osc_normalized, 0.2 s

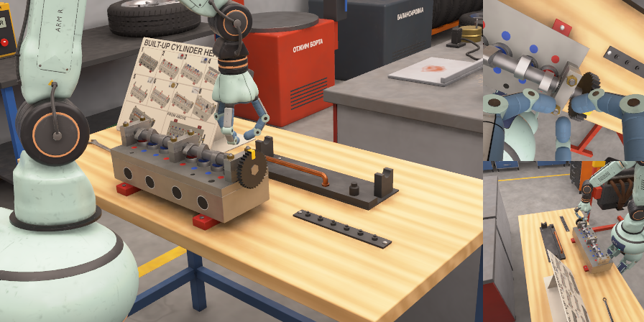R 278 -201 181, 1 0 -100, -30 -95 0, 21, tips 0 -18 133, 16 9 133, -16 9 133. Base. Camera -793 -885 655, 78 50 -38, 51 -86 -6

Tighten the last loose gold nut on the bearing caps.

[-0.078, 0.014, -0.001, 0.012, -0.001, 0.629, 0.71, 0.000, 0.000, 0.000, 0.000, 0.000, 0.000, 0.000, 0.000, 0.000, 0.000, 0.000, 0.000]
